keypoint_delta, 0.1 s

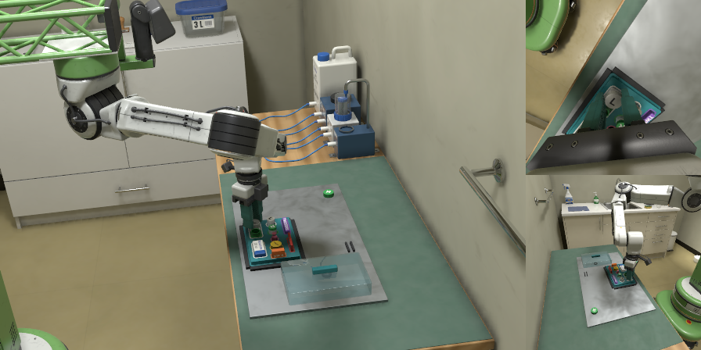R -93 1012 1625, 0 100 0, 59 0 81, 29. Base. Camera 1861, -3 47 88, 100 7 0

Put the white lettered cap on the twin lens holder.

R501502500497501510504501491 B500500500
